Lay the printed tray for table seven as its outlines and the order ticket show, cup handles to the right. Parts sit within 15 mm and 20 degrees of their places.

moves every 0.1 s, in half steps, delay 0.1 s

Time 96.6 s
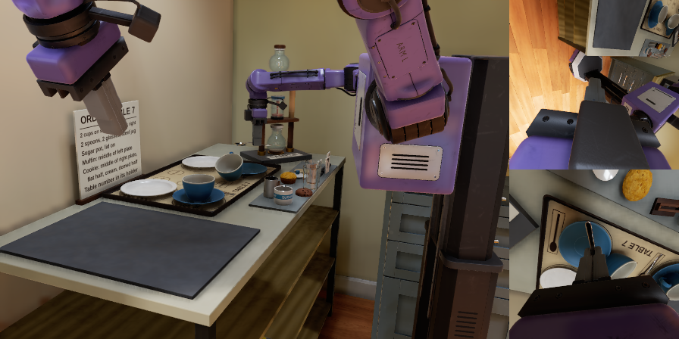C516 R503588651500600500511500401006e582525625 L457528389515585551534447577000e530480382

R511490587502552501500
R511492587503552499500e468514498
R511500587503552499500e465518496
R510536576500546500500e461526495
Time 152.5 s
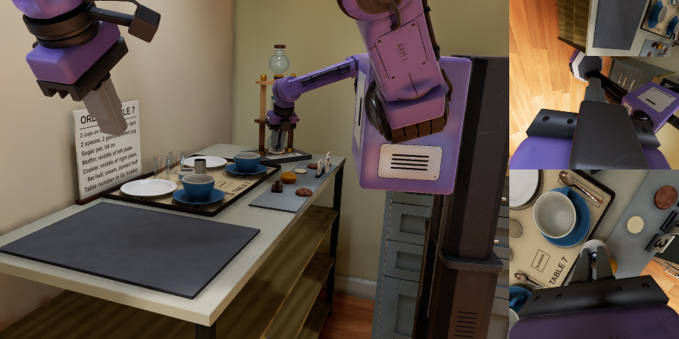C516 R517588638489594532595500532014e605508619 L457528389515585551534447577000e530480382

R350510464
R350512464
R350512466
R350510466
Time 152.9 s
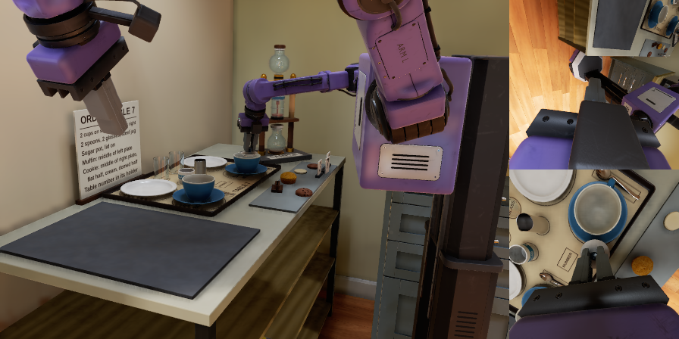C516 R490590632489594532595500532014e579529625 L457528389515585551535447577000e530480382

R350510466502500501500
R350510464
R350510464e354552439
R352512464e360542426
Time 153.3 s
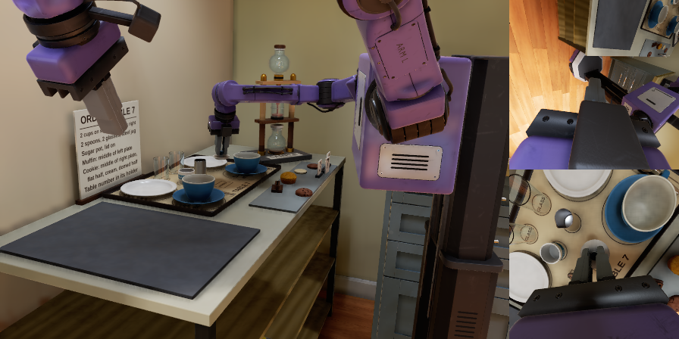C516 R469591627490594532595500532014e561538621 L457528389515585551535447578000e530480382

R363514469
R380518472
R416520482
R450520490
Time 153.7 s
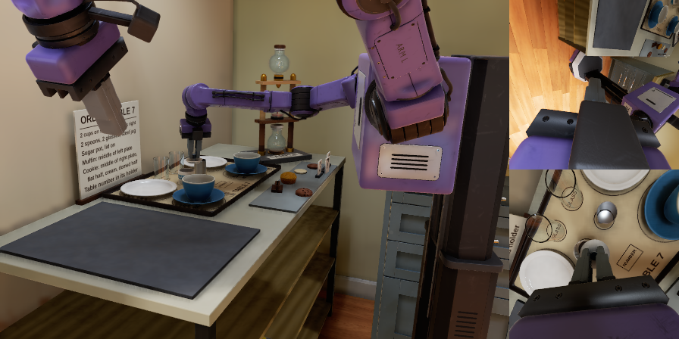C516 R446594621490594532595499532014e535544606 L457528389515585551534447578000e530480382

hold
hold
hold
hold
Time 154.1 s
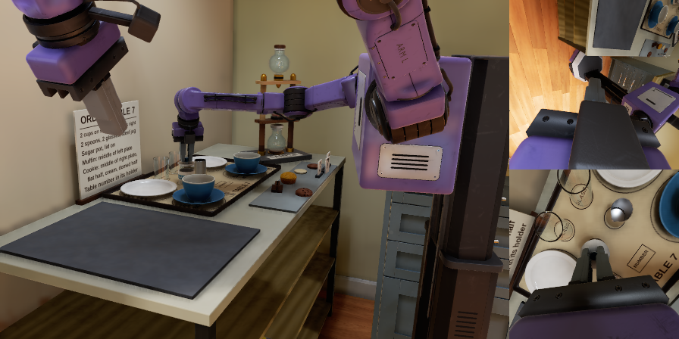C516 R443596621489594532595500532014e533544604 L457528389515585551535447577000e530480382

hold
R500516500
R500530500
R500538500
R500532500500500500511
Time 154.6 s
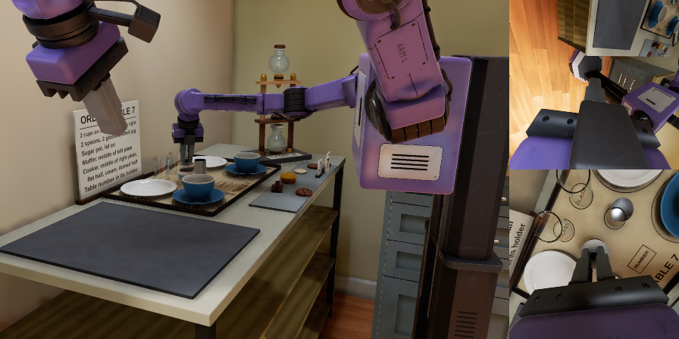C516 R443598621489594533595500532014e533544604 L457528389515585551534447577000e530480382

R500520500
hold
hold
hold
